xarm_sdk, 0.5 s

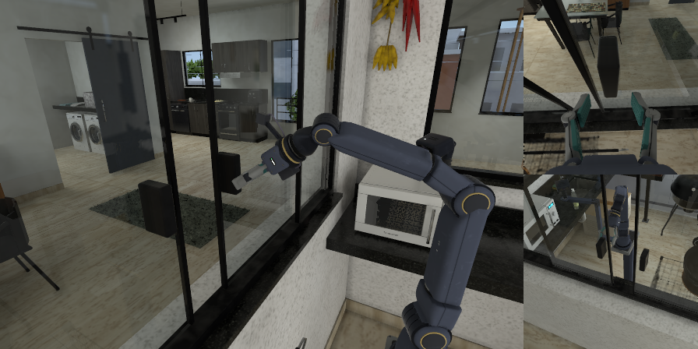R 530 78 1447, 82 0 -58, 0 -100 0, 66. Camera 166 632 1691, 47 -81 -34, -87 -50 -2
arm.set_servo_cartesian([530.3, 77.5, 1446.6, 179.8, -54.7, -0.1])
arm.set_gripper_position(585)

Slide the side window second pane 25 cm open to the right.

arm.set_servo_cartesian([559.1, 77.7, 1447.3, 179.5, -54.9, 0.5])
arm.set_gripper_position(160)
